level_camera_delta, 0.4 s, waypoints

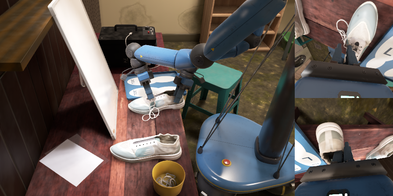R 148 768 1018, -33 89 -30, 34 -19 -92, 9. L 20 726 993, 33 90 -26, -10 31 95, 19. Base. Camera 825, 1 60 80, 100 -1 0

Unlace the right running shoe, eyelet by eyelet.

R501503500501499500491 L512480509510501517500 B500501500
